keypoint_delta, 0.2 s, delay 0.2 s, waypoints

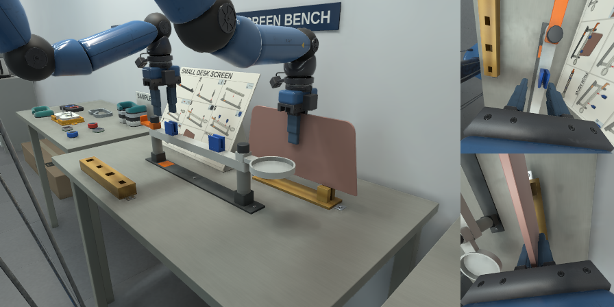R 161 243 793, -1 100 0, 75 1 67, 10. L -195 193 941, 0 100 0, 75 0 66, 39. Base. Camera 387, -1 33 94, 100 2 0

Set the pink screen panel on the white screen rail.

R465413520508500508493500494 L429507439501500498500500499 B500499500
